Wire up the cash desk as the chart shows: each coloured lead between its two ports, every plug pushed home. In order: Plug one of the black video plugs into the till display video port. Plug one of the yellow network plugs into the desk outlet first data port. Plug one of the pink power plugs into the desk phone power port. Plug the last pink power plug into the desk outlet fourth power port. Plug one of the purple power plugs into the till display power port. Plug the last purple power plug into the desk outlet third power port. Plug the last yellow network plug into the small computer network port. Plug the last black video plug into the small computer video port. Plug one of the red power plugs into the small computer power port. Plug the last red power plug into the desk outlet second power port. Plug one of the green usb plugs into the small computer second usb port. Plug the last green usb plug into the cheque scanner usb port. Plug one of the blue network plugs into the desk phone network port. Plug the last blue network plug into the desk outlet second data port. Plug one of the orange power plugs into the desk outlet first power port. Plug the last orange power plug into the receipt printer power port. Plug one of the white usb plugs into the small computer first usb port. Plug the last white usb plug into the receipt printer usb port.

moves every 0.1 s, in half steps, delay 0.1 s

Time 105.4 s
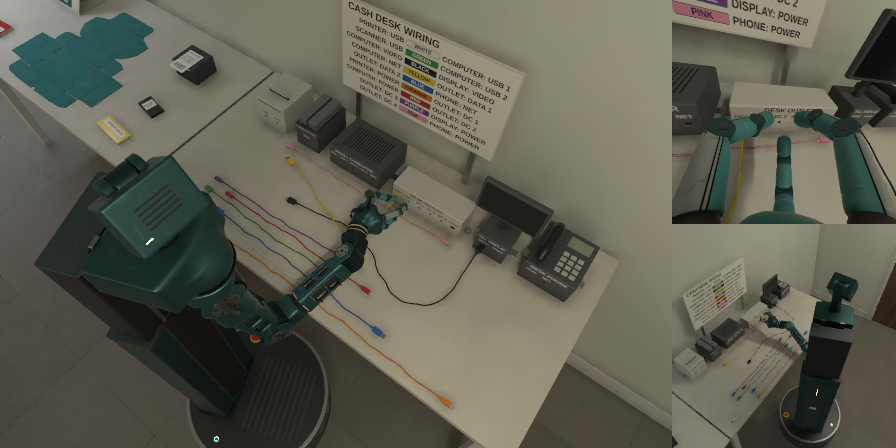C557 R541786444578526557550529418028t500477652i520511652m480511652e453791358

R516500486526522515500
R518500486526522515500
R520500484526522515500
R520498486526522517500
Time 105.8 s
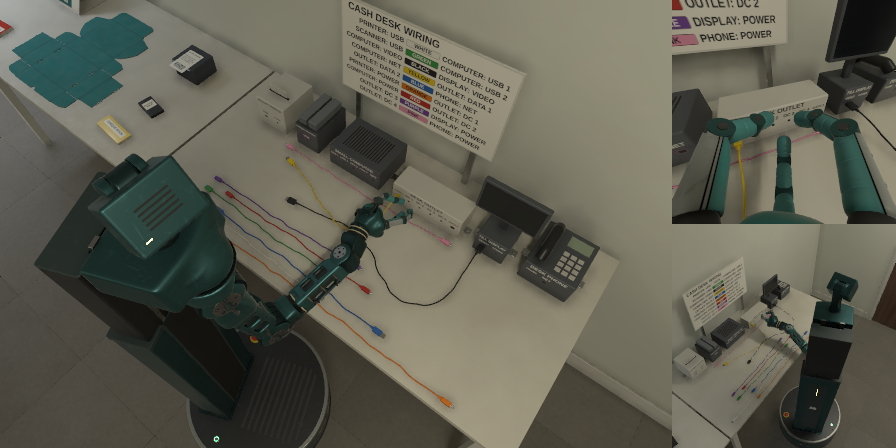C557 R546786440584525548530552420028t500477652i520511652m480511652e451791358

R518500486526522517500
R518500486526522515500
R520502486524522515500
R520502488524522517500
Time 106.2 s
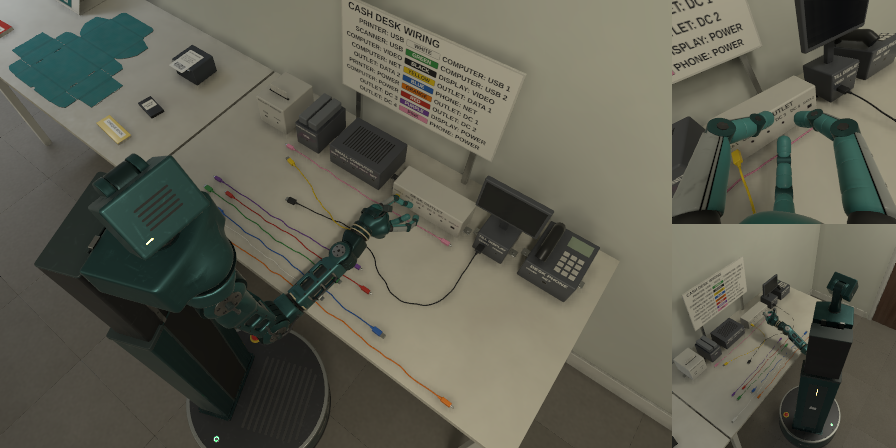C557 R550786437588528539510569429028t500477652i520511652m480511652e452791359

R520504488524522519500
R518504488524522519500
R519506490522524517500
R519508490522524519500
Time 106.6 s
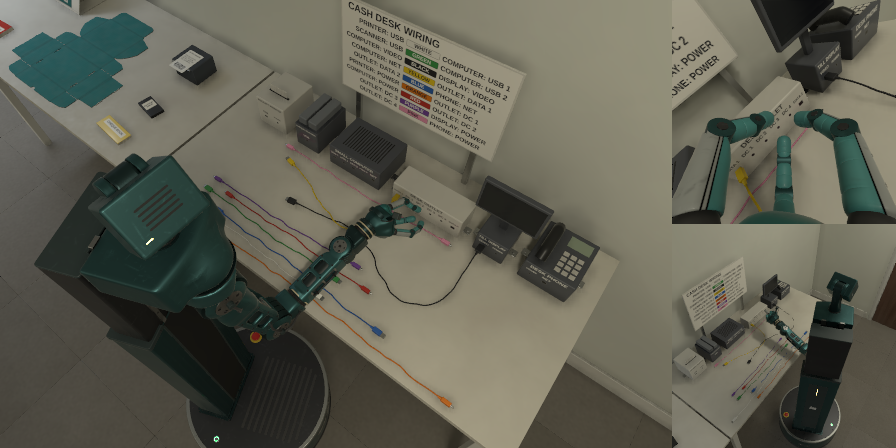C557 R554787435589533531492579440028t500477652i520511652m480511652e453790361

R519510492522524519500
R517514496522522521500
R514518500520522521500
R512520504519524523500
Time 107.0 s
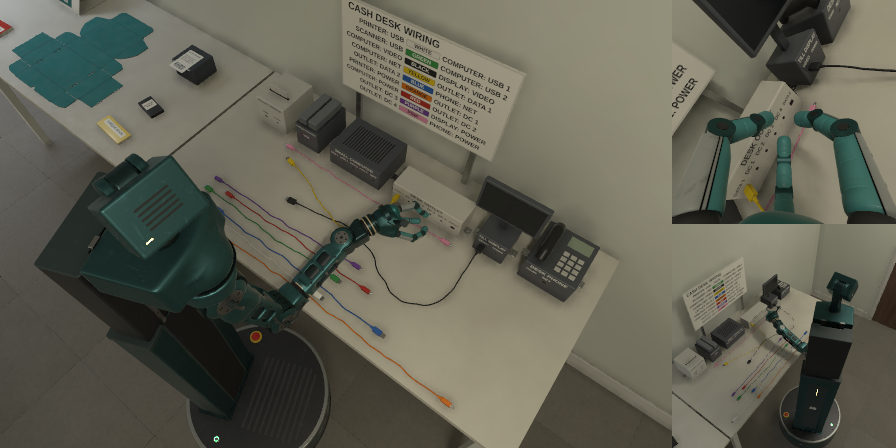C557 R558790432588542521469586459028t500477652i520511652m480511652e456789366

R509520507517524524500
R507520507517522524500
R507520509515522524500
R507520507515524524500
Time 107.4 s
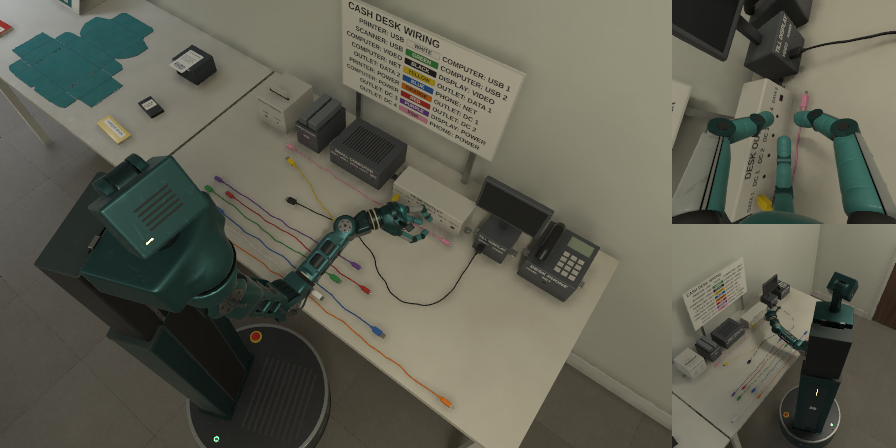C557 R560794433583553514451583475028t500477652i520511652m480511652e460786372

R505516507511522522500
R503514506508516517500
R501506504505508509500
R500502500
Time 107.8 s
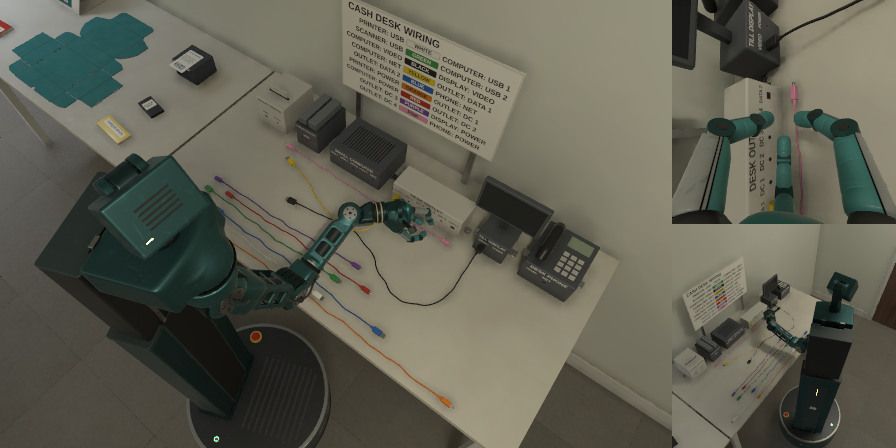C557 R561799435575566507434575493028t500477652i520511652m480511652e464782379

hold
hold
hold
R529512496
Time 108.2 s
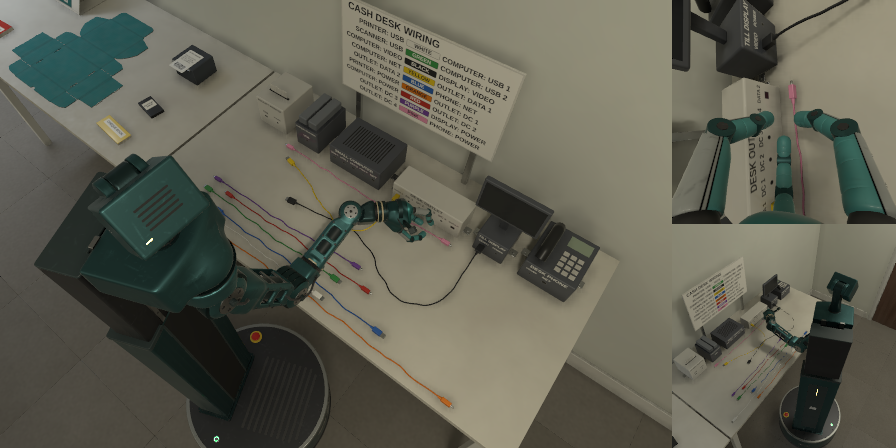C557 R561799435574567507434574494028t500477652i520511652m480511652e465782379

R558526489
R578538486
R582546486
R562552492
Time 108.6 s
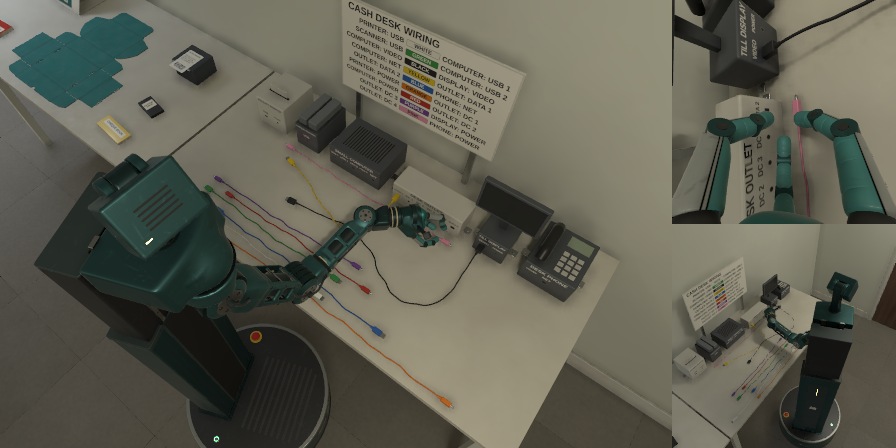C557 R573805433574567506433574494028t500477652i520511652m480511652e471779381

R535554496
R512540500
R502520500
R500508500
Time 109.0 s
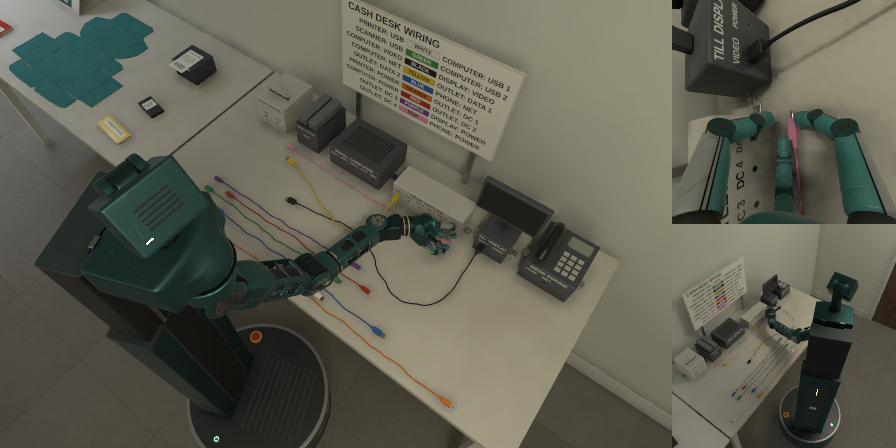C557 R580814432574567507434575494028t500477652i520511652m480511652e478773384

R498508500500500502500t500503500i498499500m502499500
Rt500509500i494496500m507496500
R500510500t500511500i491495501m510495501
Rt500502499i498499499m502499499
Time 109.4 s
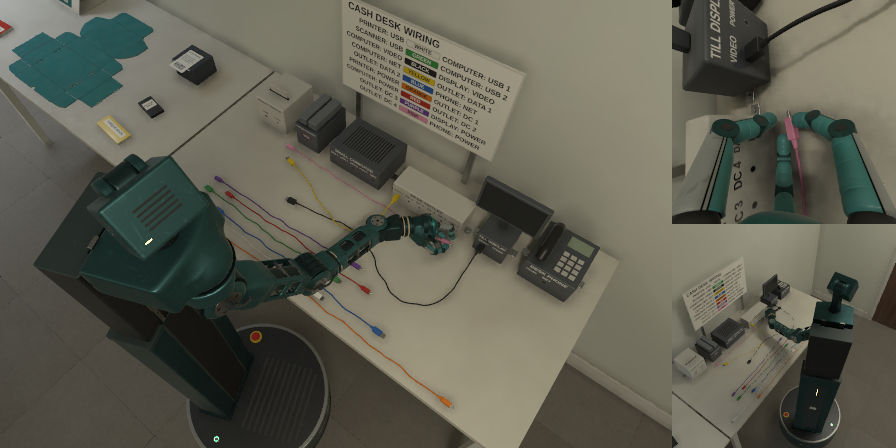C557 R580815432574567507433574494018t500483653i516509652m485509652e478773384

R500508498t500504496i493496495m507496495
R500510498t500510492i485491488m515491488
Rt500515491i480489486m520488486
Rt500510494
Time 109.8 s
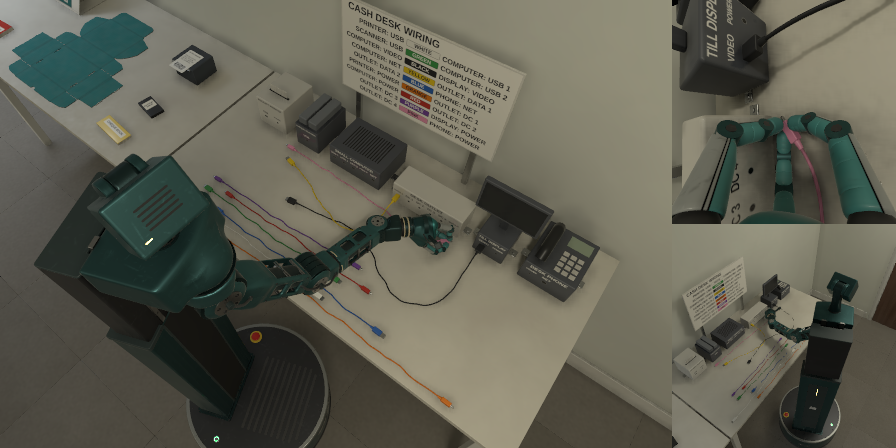C557 R580816432574567507433574494008t500490648i512507650m488507650e479773384

Rt500503498
Rt500501500
hold
hold
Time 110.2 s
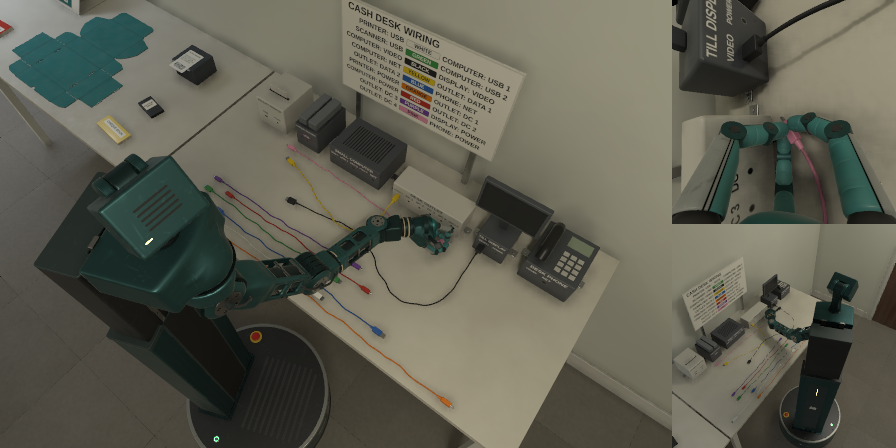C557 R580816432574567507433574494003t500497644i512507649m489507649e479773384

hold
R498498500i481490487m519490487
R498490500m519490487
R500474500i481490487m519490487
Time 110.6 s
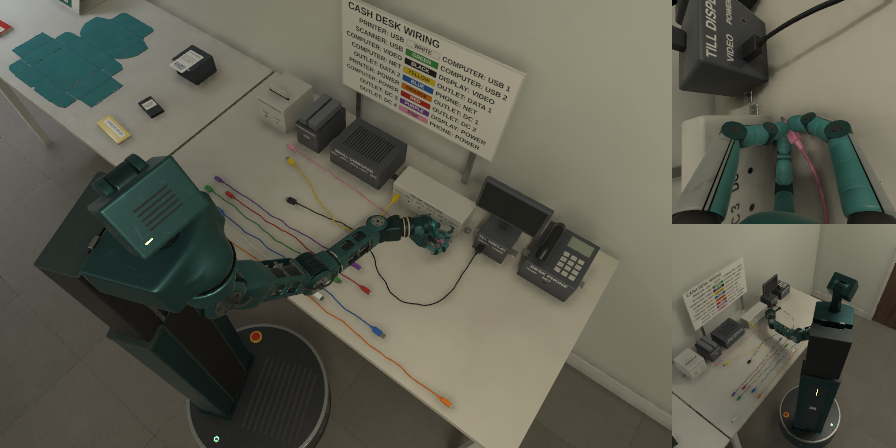C557 R580816432574567507433574494003t500497645i512507649m489507649e479773384

R499460496i481490487m519490487
R484452480i481490487m519490487
R471448460i481490487m519490487
R474446434i481490487m519490487
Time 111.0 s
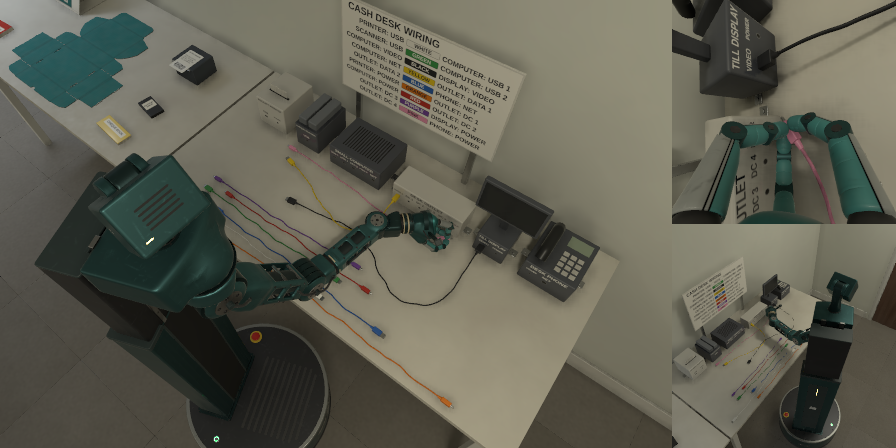C557 R578807429574567507433574494003t500497645i512507649m489507649e476776381

R489448416i481490487m519490487
R520462408i480490487m519490487
R548480407i480490487m519491487
R568492410i480490487m519491487
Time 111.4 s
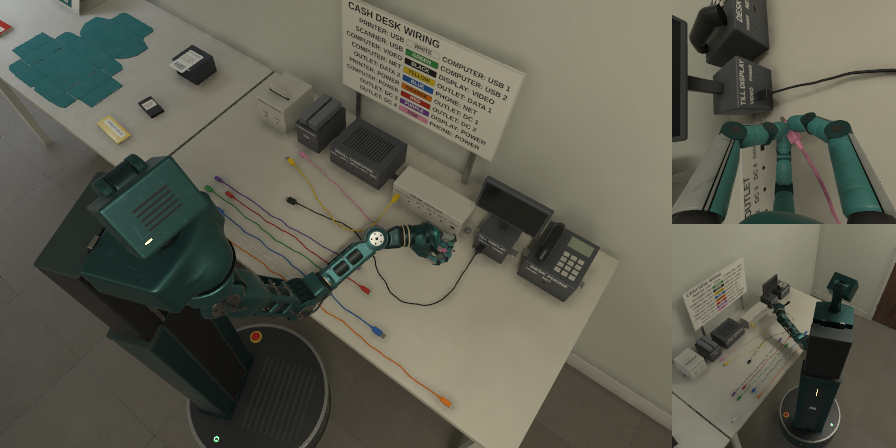C557 R578798412574567507433574494003t500497645i512507649m489507649e470783371

R572498412i480490487m519491487
R574500413i480491487m519491487
R569502416i480491487m520491487
R559504429i480491487m520491487
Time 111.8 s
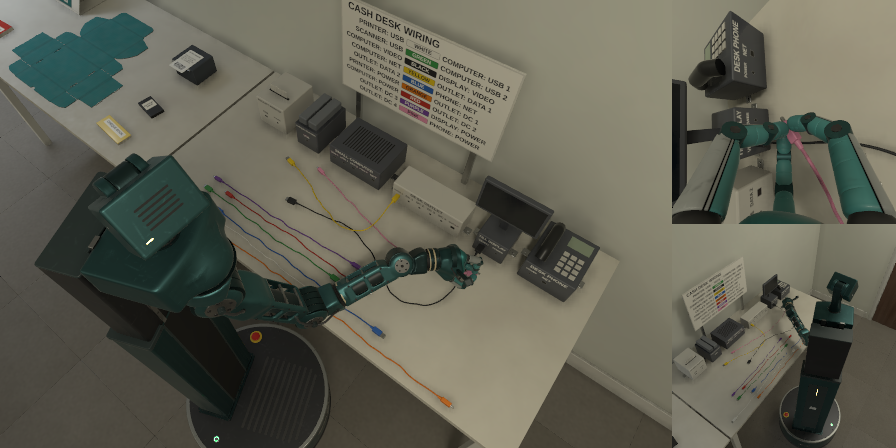C557 R592798396574567507433574494003t500497645i512507649m489507649e478781364

R543508447i480491487m520491487
R524506473i480491487m520491487
R507502491i480491487m520491487
Ri480491487m520491487
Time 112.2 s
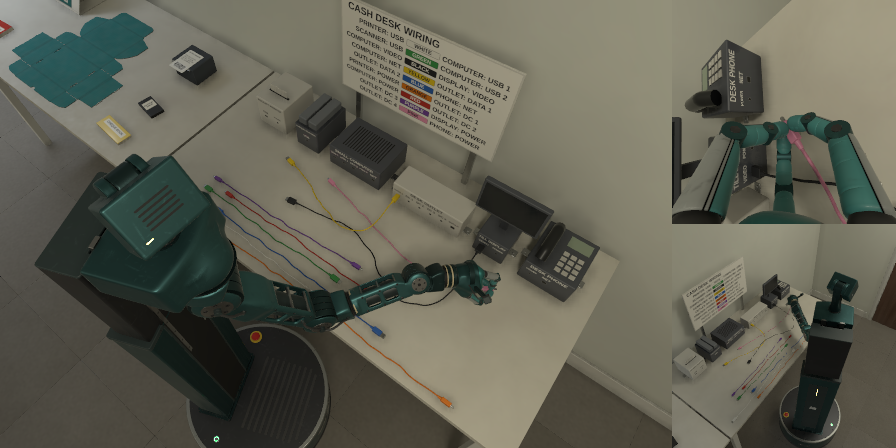C557 R602799384574567507433574494003t500497645i512507649m489506649e484778361

Ri480491487m520491487
Rt500501500i480491486m520492487
Rt500501500i479491486m520492487
R496500501t501500500i479491486m520492487 B501500500
R492498503i479491487m520492488 B503500500
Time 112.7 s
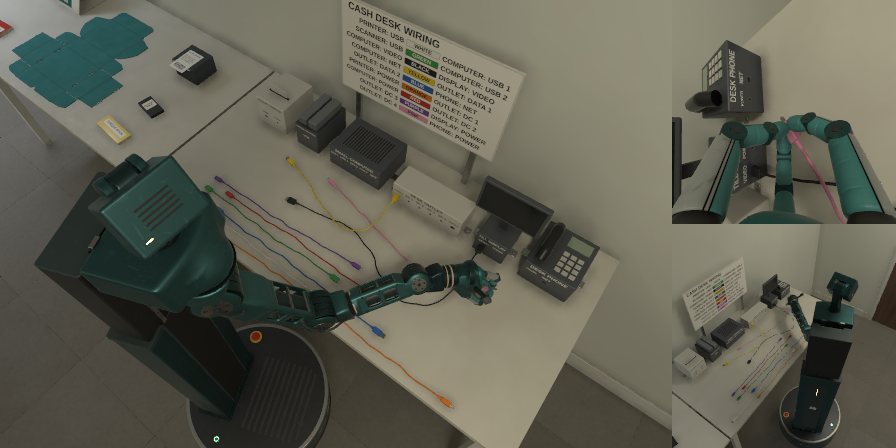C557 R601799384574567507433574494003t500497645i512507649m489507649e484778361

R489500505i479491487m520492488 B506500500
R485500504i479491486m520492487 B509500500
R481502506i479492486m520492487 B511500500
R477502507i479492486m520492487 B512500500
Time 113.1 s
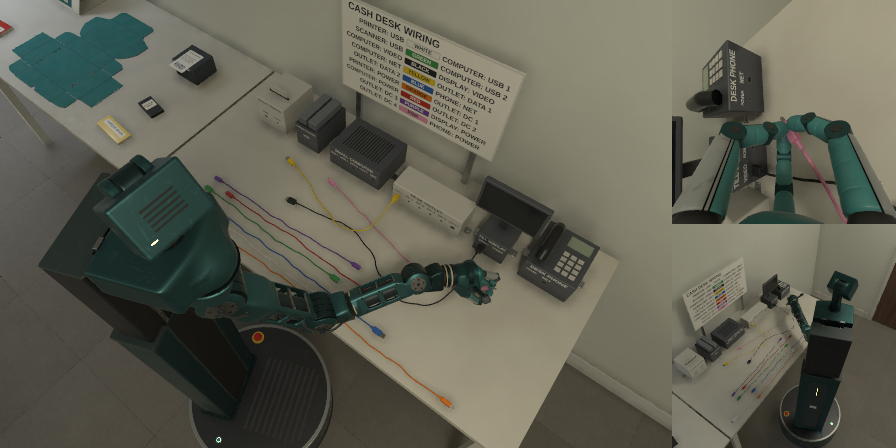C557 R601799385574567507433574494003t500497645i511507650m489507649e484780360

R475500507i479492486m520492487 B513500500
R473498509i479492486m520492487 B515500500
R471500508i479492486m520492487 B516500500
R471502508i479492486m520492487 B516500500
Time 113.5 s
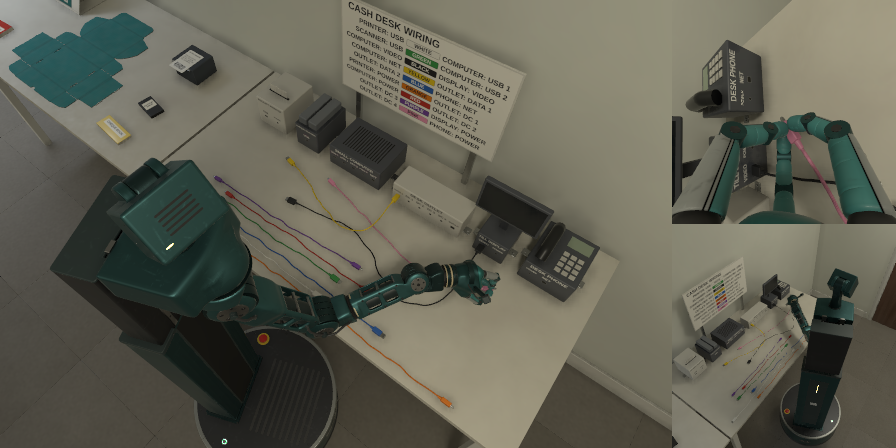C557 R601799385574567507433574494003t500497645i511507649m489507649e485782358

R471502508i479492486m521492487 B515500500
R471498508i479492486m521493487 B515500500
R473498509i479492486m521493487 B515500500
R475500509i479492486m521493487 B513500500
